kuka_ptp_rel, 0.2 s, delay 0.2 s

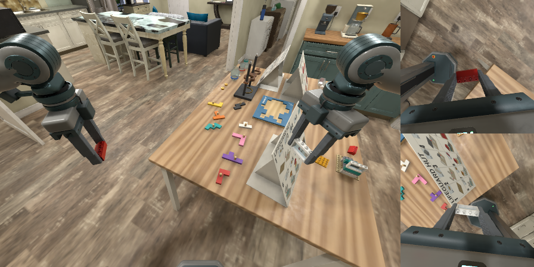R joints 99 62 -80 132 -75 100 -34, 432 -298 348, 0 0 -100, -96 -27 0, 63. L joints 104 63 -87 133 -75 97 -4, 431 303 348, 0 0 -100, 96 27 0, 63. Torso joints 765. Base. Head 0 45. Camera 136 1 713, 71 0 -71, 0 -100 0

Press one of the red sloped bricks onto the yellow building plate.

R: PTP_REL {A1 -0.06, A2 -0.01, A3 -0.03, A4 -0.14, A5 -0.07, A6 -0.01, A7 -0.14}
R: GRIP(52.9)
L: PTP_REL {A1 -0.04, A2 -0.10, A3 -0.03, A4 -0.13, A5 -0.04, A6 0.00, A7 -0.04}
L: GRIP(52.9)
SET_base({forward -30.1, left -54.0, turn_left 1.80})
